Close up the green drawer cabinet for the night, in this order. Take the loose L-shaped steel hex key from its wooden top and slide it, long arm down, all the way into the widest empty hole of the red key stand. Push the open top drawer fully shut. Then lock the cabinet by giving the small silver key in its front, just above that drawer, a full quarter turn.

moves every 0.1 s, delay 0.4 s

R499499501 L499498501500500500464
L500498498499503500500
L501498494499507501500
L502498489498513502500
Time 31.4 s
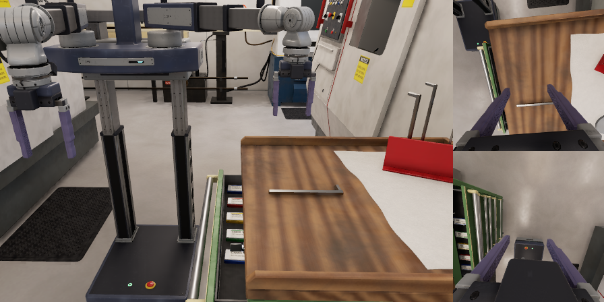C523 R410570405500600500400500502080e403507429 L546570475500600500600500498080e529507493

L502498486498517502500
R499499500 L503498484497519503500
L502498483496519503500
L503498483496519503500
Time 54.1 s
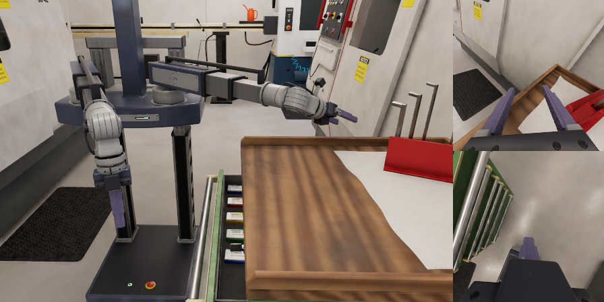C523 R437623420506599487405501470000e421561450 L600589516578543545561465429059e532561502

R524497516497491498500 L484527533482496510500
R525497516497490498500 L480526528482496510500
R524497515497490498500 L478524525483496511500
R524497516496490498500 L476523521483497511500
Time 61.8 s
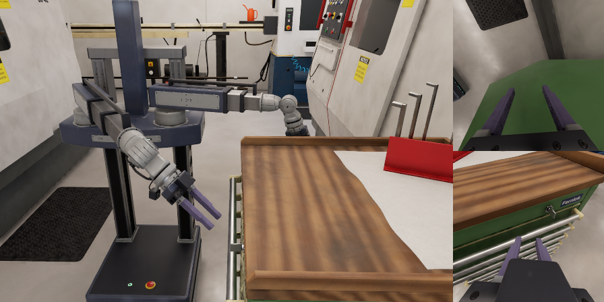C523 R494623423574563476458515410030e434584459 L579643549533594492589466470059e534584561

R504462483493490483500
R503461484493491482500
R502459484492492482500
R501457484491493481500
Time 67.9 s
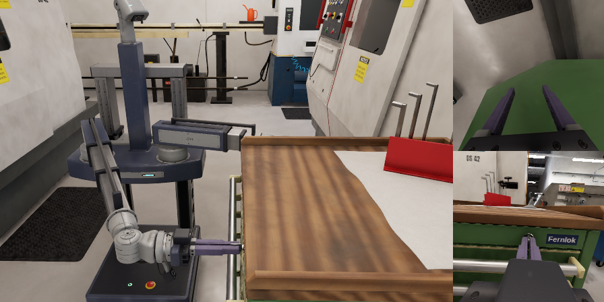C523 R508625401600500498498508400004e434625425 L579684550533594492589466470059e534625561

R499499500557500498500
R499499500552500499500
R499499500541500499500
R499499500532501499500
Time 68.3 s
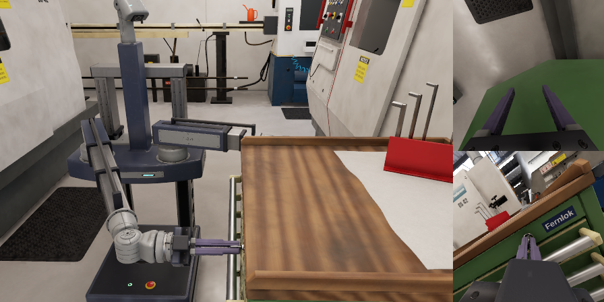C523 R508625401600500498498569427004e434625425 L579684550533594492589466470059e534625561

R499499500524501499500
R499499500519501500500
R499499500515500500500
R499499500512500500500
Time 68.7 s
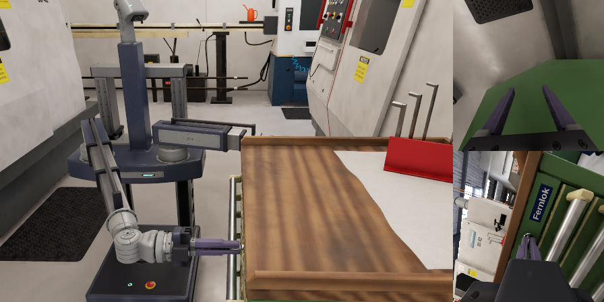C523 R508625401600500498500598482004e434625425 L579684550533594492589466470059e534625561

R499499500499500500500
hold
hold
hold
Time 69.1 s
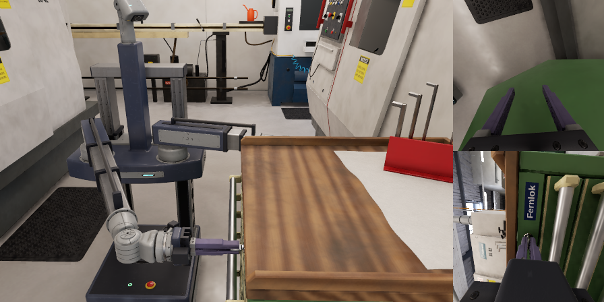C523 R508625401600500498500600505005e434625425 L579684550533594492589466470059e534625561

hold
R499499500501500500516
hold
hold
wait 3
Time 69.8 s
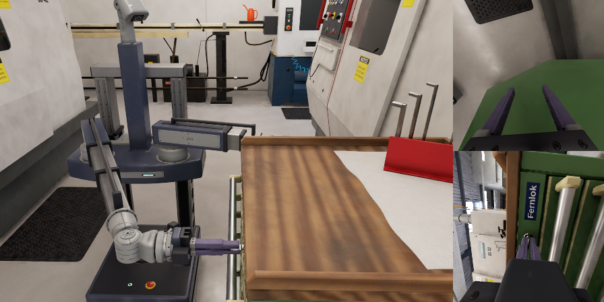C523 R508625401600500498500600501004e434625425 L579684550533594492589466470059e534625561

R495498500500500500516
R477499500
R456499501
R442499502
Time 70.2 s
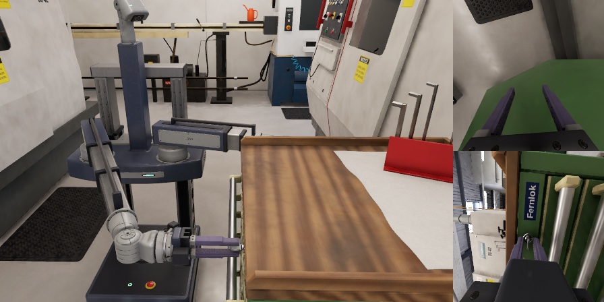C523 R508625401600500498500600502020e434625425 L579684550533594492589466470059e534625561

R443498502
R462498501
R482499500
hold
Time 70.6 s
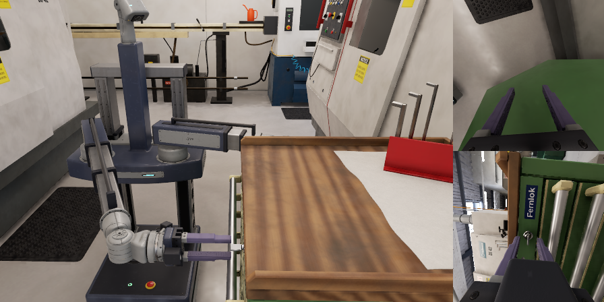C523 R501625401600500498500600502036e428625425 L579684549533594492589466470059e534625561

hold
hold
hold
hold
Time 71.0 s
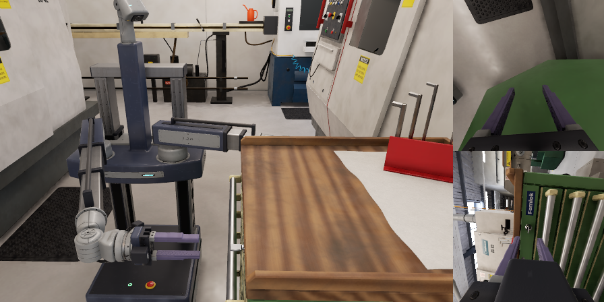C523 R485625402600500498500600502036e414625427 L579684550533594492589466470059e534625561

hold
hold
hold
hold
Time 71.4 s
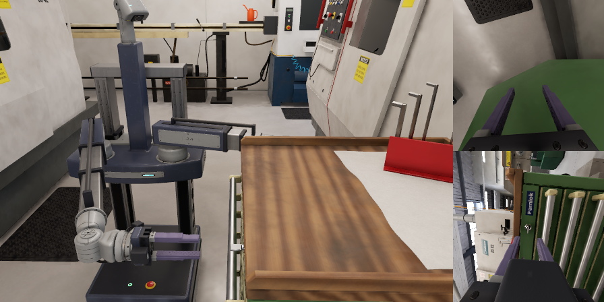C523 R485625402600500498500600502036e414625426 L579684550533594492589466470059e534625561

hold
hold
hold
hold
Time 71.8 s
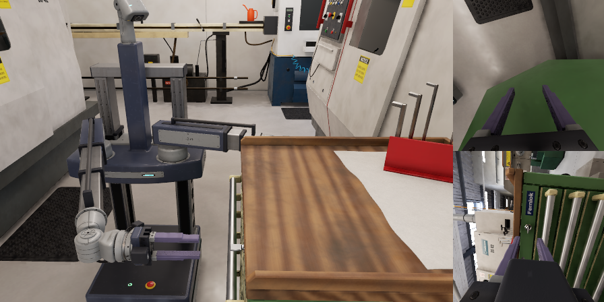C523 R485625402600500498500600502036e414625426 L579684550533594492589466470059e534625561

done
